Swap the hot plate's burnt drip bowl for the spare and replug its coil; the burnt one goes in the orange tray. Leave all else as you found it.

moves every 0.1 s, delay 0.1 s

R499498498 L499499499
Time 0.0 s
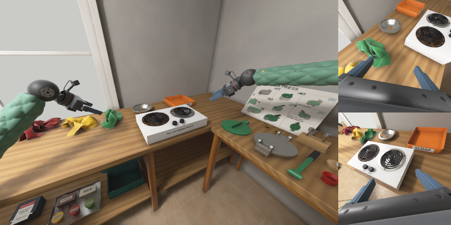C526 R568558424431563534546503589110e668500296 L394565395539567563577513438110e325602270

B501499504
B503495513
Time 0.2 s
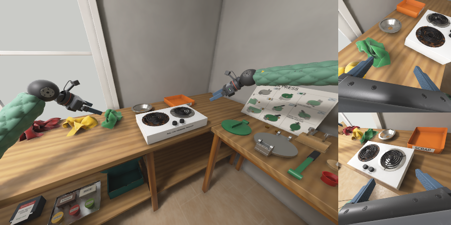C526 R568558424431563534546503589110e668500296 L394565395539567562577513438110e325602270

B506489526
B509484540
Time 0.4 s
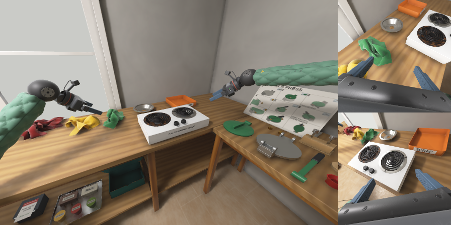C526 R568558424431563534546502589110e668500295 L394565395539567563577513438110e326602272

B511480551
L500499499 B513477560
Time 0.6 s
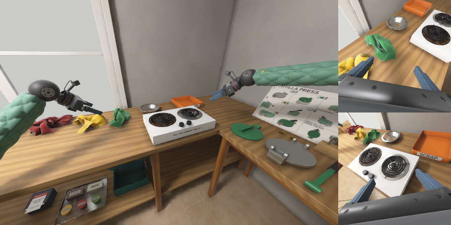C526 R568558425430563534546503589110e669500293 L394565395539568562577513438110e326602273

B516474569
B518472575
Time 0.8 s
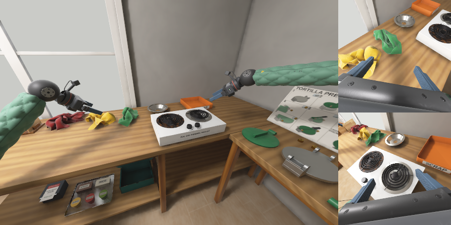C526 R568558424430563534546503589110e669500291 L395565395539568562577513438110e326602274

B518471576
B518471577
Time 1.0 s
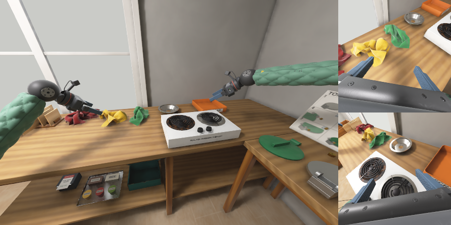C526 R568558424431563534546503589110e669500291 L394565395539568562577512438110e326602274

B517472575
B516474571
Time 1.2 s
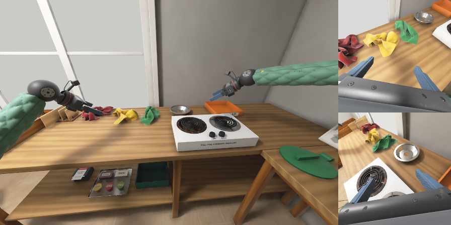C526 R568558424431563534546503589110e669500291 L394565395539568562577512438110e326602273

B515476565
R500498499 B513480553
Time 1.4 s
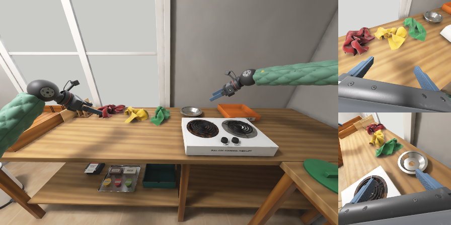C526 R568558424431563534546503589110e668500292 L394565394539567562577513438110e325602273

B510483543
B507488531
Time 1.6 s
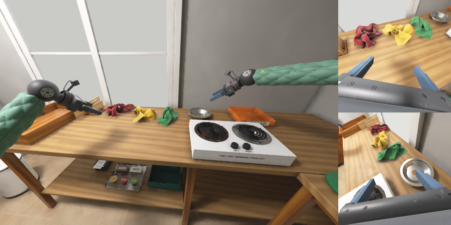C526 R568558424431563534546503589110e668500293 L394565394539567562577512438110e325602272

B503494517
hold
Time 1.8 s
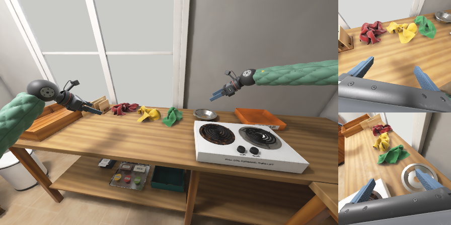C526 R568558424431563534546503589110e668500294 L394565394539568562577512438110e325602270

hold
hold
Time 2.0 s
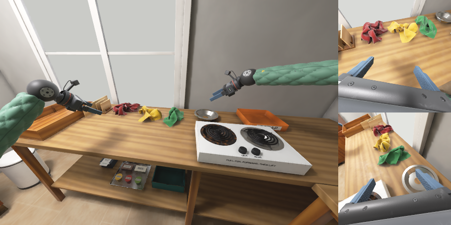C526 R568558424431563534546502589110e668500296 L394565394539567562577513438110e325602270

hold
hold
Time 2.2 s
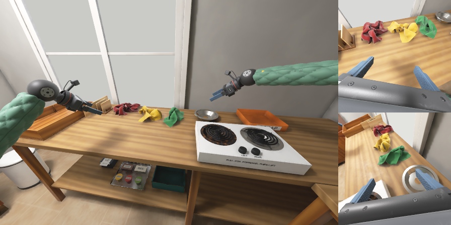C526 R568558424431563534546502589110e668500296 L395565395539567562577513438110e325602270

hold
hold
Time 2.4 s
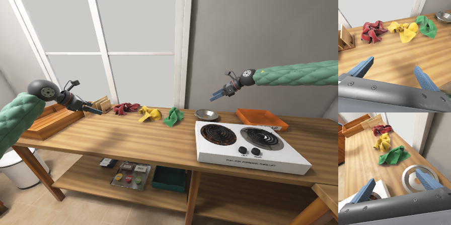C526 R568558424431563534546503589110e668500296 L395565395539568562577512438110e325602270

hold
hold
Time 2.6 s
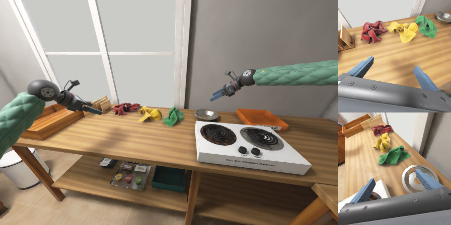C526 R568558424431563534546503589110e668500296 L395565395539567562577513438110e325602270

hold
R505502489498501497460 L509499497502506506460
R510506479495503493460 L520500494505513513460
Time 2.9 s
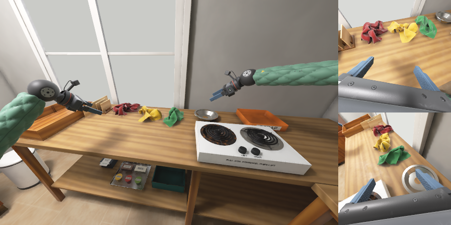C526 R568558424431563534546503589110e668500296 L395565395539567562577513438110e325602270

R516510469493505490460 L532500491508520520460
R519514464492507487460 L537500489509524523460
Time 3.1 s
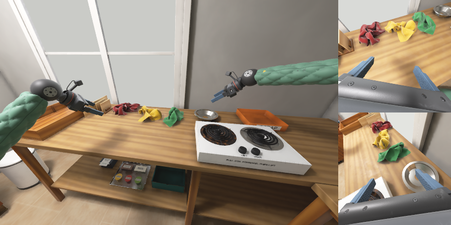C526 R570560420434568533548503588100e667496293 L399566394539569561570521432097e326601271

R520517465491508486460 L541501489509528525460
R519520468490508485460 L542502489509529526460
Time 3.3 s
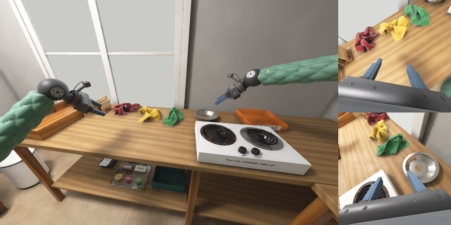C526 R574563413442575532553504585060e664487287 L407566392537571559552537423058e327599275

R517527472490508485461e459450502 L543502490509530525500
R515531475491508486500e456453510 L544501489509531525500
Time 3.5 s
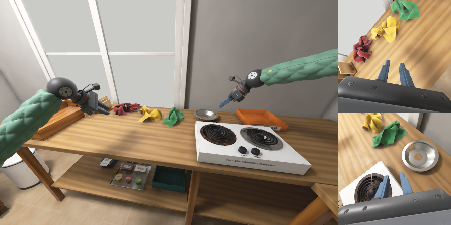C526 R578567407452582530558504581020e658476284 L416567390535575556527550417018e329596280

R512531481493507488500e459465518 L544501489509531524500
R508527488495505490500e469479522 L543500489508531523500
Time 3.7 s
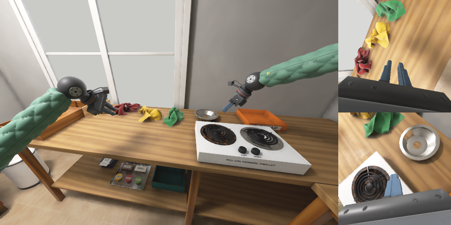C526 R582574402462589527563503577000e649466284 L425567388534577554498558418018e331593285

R504521493496504492500e480492522 L545501488508533523500
R502513497498503495500e489499519 L543500489508533523500
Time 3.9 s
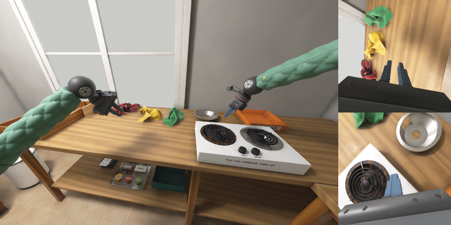C526 R584581399470592525566501575000e643461287 L435568386532580551469560426018e334590291

R500505498 L543500488507533522500
R499500498500500499500 L543500488507534521500
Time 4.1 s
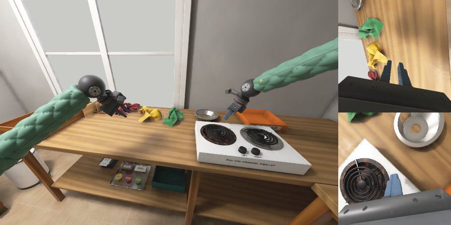C526 R584584398474594524568500573000e641460289 L444568383530582548443556440018e337586296

L542501488506534520500
L542501489506534520500
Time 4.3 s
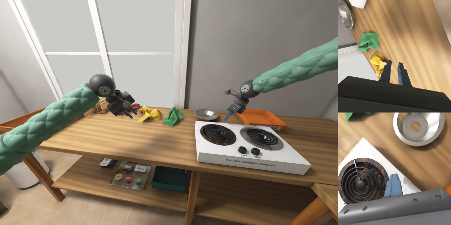C526 R584585398475594524568500573000e640460290 L453568381528585545422548460018e341582302

L544500489506535520500e527479530
L542501489505534519500e527479528
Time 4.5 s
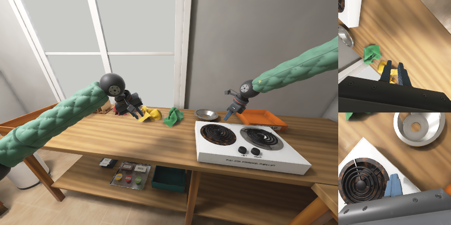C526 R584585398475594523568500573000e640459290 L462569379526587542408536483018e347578309

L542500488504535518500
L543500488504536517500
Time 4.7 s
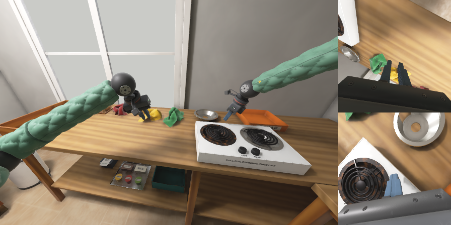C526 R584585398475594523568500573000e640459290 L471570377524589539403523508018e352573314

L544500488504537517500
L542501489504536516500
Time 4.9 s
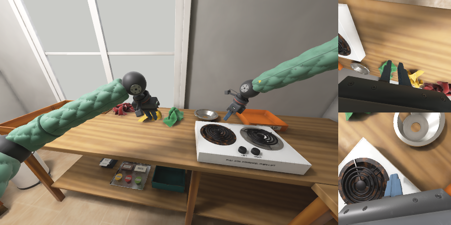C526 R584585398475594523568500573000e639459290 L481570375522591535407509534018e358569320

L543500488503537515500
L543500488502538515500
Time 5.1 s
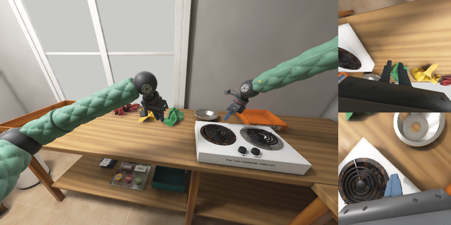C526 R584585398475594524568500573000e639459290 L490570372520593532418498558018e365565325

L543500489502538514500
L543500489502538513500
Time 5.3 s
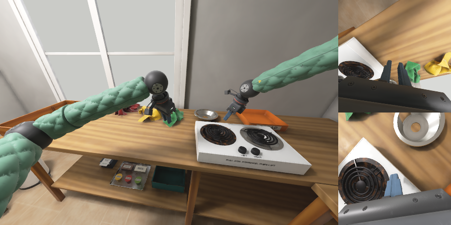C526 R584585398475594523568500573000e639459290 L499571370518594528438489577018e373561330

L543500488502538512500
L542500488501538512500
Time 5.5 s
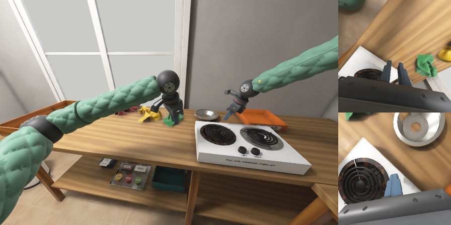C526 R583585398475594524568500573000e639459290 L508571368516596525464482591018e382558335

L542500489501538511500
L542500488501539511500
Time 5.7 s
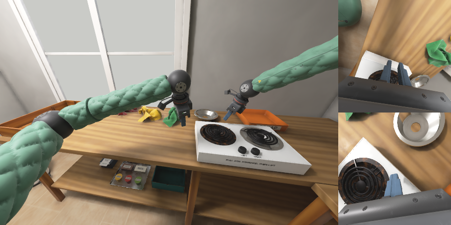C526 R583585398475594524568500573000e639459290 L517571366514597521492480598018e391554338

L542500488500539510500
L543500489499539509500
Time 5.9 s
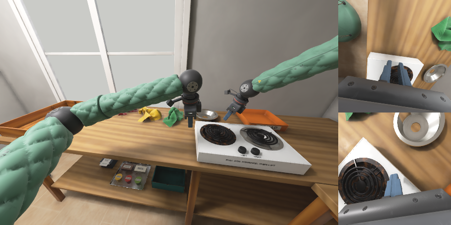C526 R583585398475594524568500573000e639459290 L526572364511598518521480596018e400552341

L542502489499540508500
L538502489499540508500e541480506
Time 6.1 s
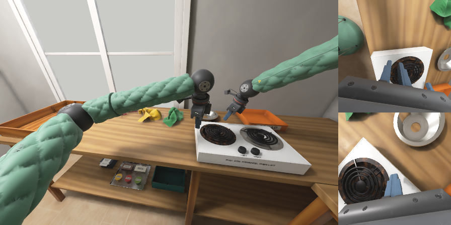C526 R583585398475594524568500573000e638459290 L535572361509599514549483586018e409550344

L534503490498540507500e534472503
L530505491498539506500e534486503
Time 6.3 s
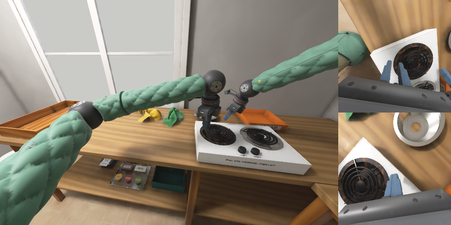C526 R583585398475594523568500573000e638459289 L544573359507599511572488568018e418546345

L528511491497539505500e535506504
L526515492497538504500e532511503
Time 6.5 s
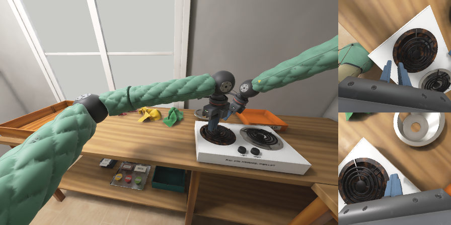C526 R583585398475594524568500573000e638459290 L550575358504600507589493544018e424542346

L520519494497533503500
L513520495497527503500
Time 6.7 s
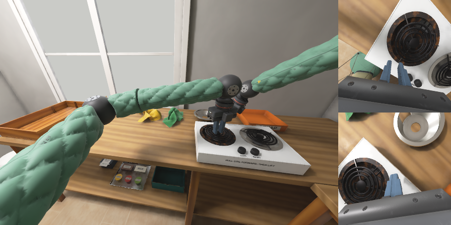C526 R583585398475594524568500573000e638459290 L556578356502600504598497518018e431543346

L506515497498519502500
L502512497499513501500
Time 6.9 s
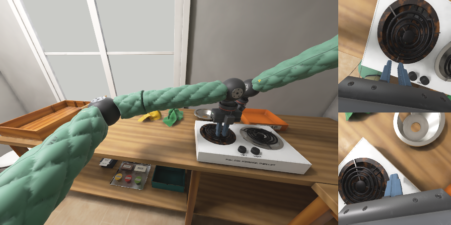C526 R583584398475594524568500573000e638459289 L559582355501600501600500498018e434545346

L499505499500506500500
hold
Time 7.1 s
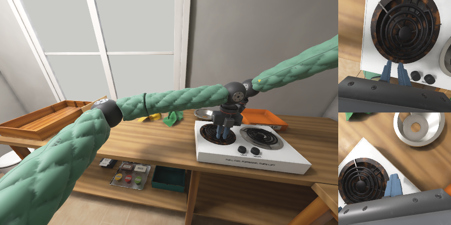C526 R583584398475594524568500573000e638459289 L560585355500600500599500487018e435547347

hold
hold
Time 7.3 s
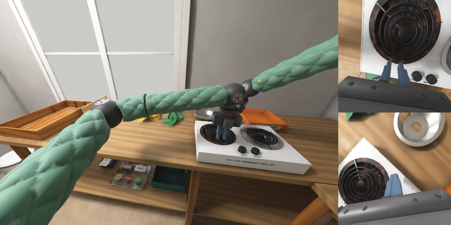C526 R583584398475594524568500573000e638459289 L560586355500600500599500486018e435548347

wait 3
R499497498 L498497498
R499496498
hold
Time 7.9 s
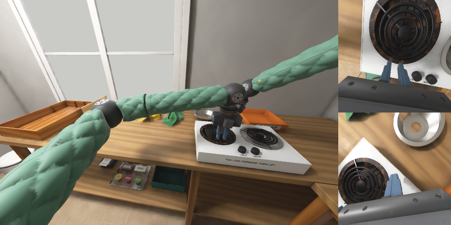C526 R583584398475594524568500573000e638459289 L560585355500600500599500486018e435548347

hold
hold
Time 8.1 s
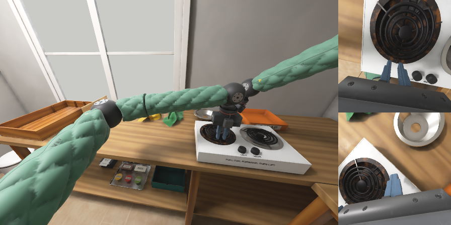C526 R583584398475594524568500573000e638458289 L560585355500600500599500486018e435547347

R502506498500501500500e509512511 L502504498500501499500
R504513497e516519513 L504510497500502499500
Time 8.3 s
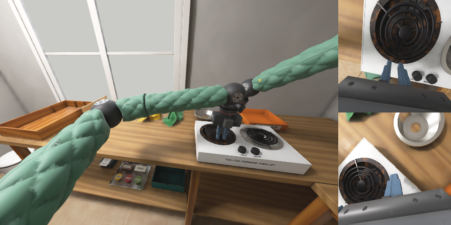C526 R583584398475594524568500573000e638459289 L560585355500600500599500486018e435547347

R505516498500501500500e513518514 L504513498
R503514498500501500500 L503511499
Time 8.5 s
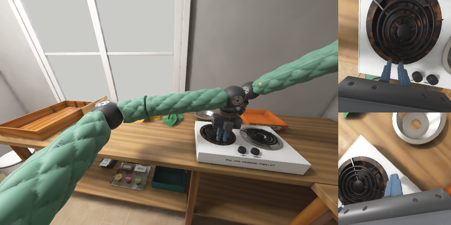C526 R584588398475594524569500572000e641462290 L561589355500600500599500484018e436549347

R500512498 L500508498
R499510498 L499506498500500500500
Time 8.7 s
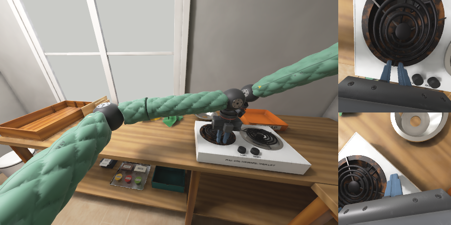C526 R584591397475594524569500572000e641463291 L561591355500600500599500484018e436551347

R500509498
R500509499
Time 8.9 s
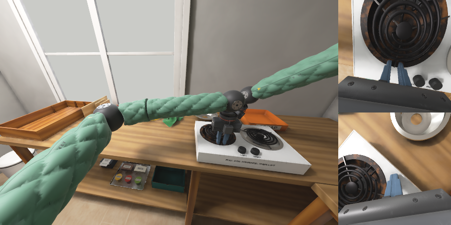C526 R585593398476594524569500572000e642464293 L561593354500600500599500484018e436552347

hold
L500500500500500500482
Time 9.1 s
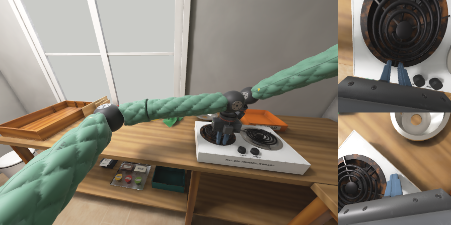C526 R585593398475594525569499572000e642464294 L561593355500600500599500484018e436552348

hold
hold
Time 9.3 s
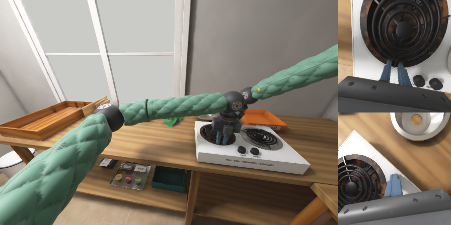C526 R585593398475594524569500572000e642464294 L561593355500600500599500484018e437552348

hold
hold
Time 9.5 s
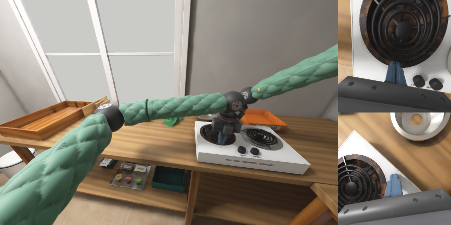C526 R585593398475594524569500572000e642464294 L562593355500600500599500484002e437552348

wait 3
L499498497
R500510500 L499498494
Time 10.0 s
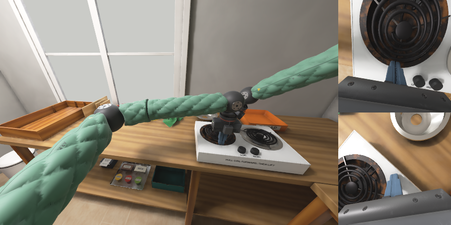C526 R585593398475594524569500572000e642464294 L562593355500600500599500484002e437552348

R501510501 L499498492
R501510502 L498498492
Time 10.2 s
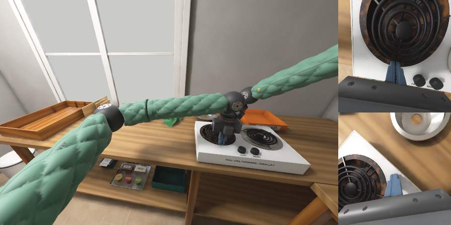C526 R585593398475594524569500572000e643465294 L561593354500600500599500484002e437552348

L498498492
R500509501 L499498491
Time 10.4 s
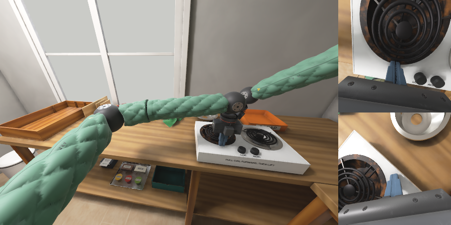C526 R585593399475594524569500572000e643465295 L561593352500600500599500484002e437553348

R500509499 L499498491
L498498491
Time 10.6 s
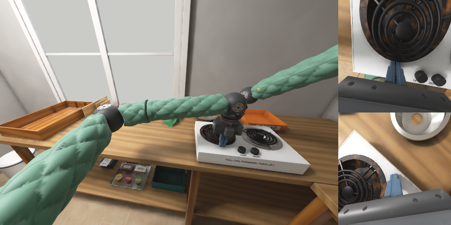C526 R585593398475594523569501572000e643465295 L561593351500600500599500484002e436553348

L498498493
L499498496
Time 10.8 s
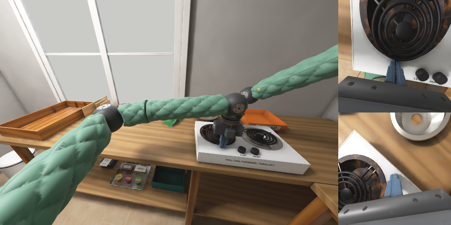C526 R585593398475594524569500572000e643465294 L561593349500600500599500484002e436553348

hold
hold
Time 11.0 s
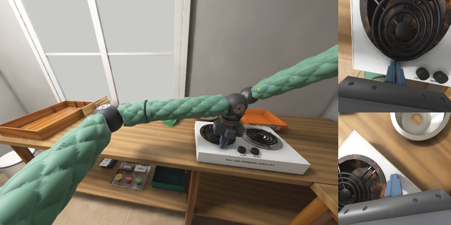C526 R585593398475594524569500572000e643465294 L561593348500600500599500484002e436553348

hold
R500504499 L499486496
R500499499 L497475494
